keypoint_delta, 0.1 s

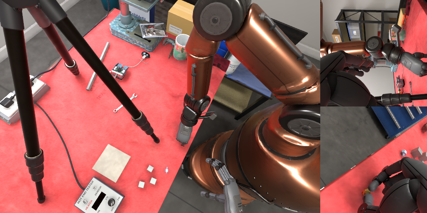R 146 701 168, 4 99 9, -33 10 -94, 3, tips 14 25 91, 16 43 91, 6 38 53, -9 36 47. L 173 510 6, -55 69 47, -24 41 -88, 81, tips 13 10 103, 18 -89 104, 3 -89 105, -11 -90 102. Camera 1466, 6 91 41, 100 -6 0

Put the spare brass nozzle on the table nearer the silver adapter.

R500503501504499508497501489t499490501i498511501m500500502r500500502 L500500500
